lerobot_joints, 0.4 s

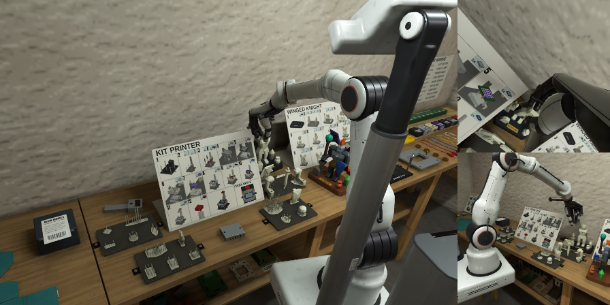R joints -4 16 98 -5 28 -32, 738 48 216, 13 -22 -97, 92 38 4, 23, tips 22 44 177, 34 89 178, 9 89 178, -14 57 94, -31 55 85. Torso joints 481. Base. Camera -433 507 853, 83 -22 -51, -22 -97 6
{"j1.pos": -3.6, "j2.pos": 16.3, "j3.pos": 97.6, "j4.pos": -5.1, "j5.pos": 28.3, "j6.pos": -32.1, "grip.pos": 17, "thumb_x.pos": 21.5, "thumb_y.pos": 44.4, "thumb_z.pos": 176.7, "index_x.pos": 33.7, "index_y.pos": 88.7, "index_z.pos": 178.3, "middle_x.pos": 8.9, "middle_y.pos": 88.6, "middle_z.pos": 177.6, "ring_x.pos": -13.9, "ring_y.pos": 57.1, "ring_z.pos": 93.8, "little_x.pos": -30.6, "little_y.pos": 55.3, "little_z.pos": 84.6, "t1.pos": 481.4, "forward.pos": 0.0, "left.pos": 0.0, "turn_left.pos": 0.0}

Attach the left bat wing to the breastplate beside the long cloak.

{"j1.pos": 3.2, "j2.pos": 16.2, "j3.pos": 106.3, "j4.pos": 26.5, "j5.pos": 29.2, "j6.pos": -60.0, "grip.pos": 17, "thumb_x.pos": 20.8, "thumb_y.pos": 44.3, "thumb_z.pos": 176.9, "index_x.pos": 33.6, "index_y.pos": 88.7, "index_z.pos": 178.3, "middle_x.pos": 8.9, "middle_y.pos": 88.7, "middle_z.pos": 177.6, "ring_x.pos": -14.0, "ring_y.pos": 57.6, "ring_z.pos": 93.3, "little_x.pos": -30.4, "little_y.pos": 55.8, "little_z.pos": 84.4, "t1.pos": 481.4, "forward.pos": 0.0, "left.pos": 0.0, "turn_left.pos": 0.0}
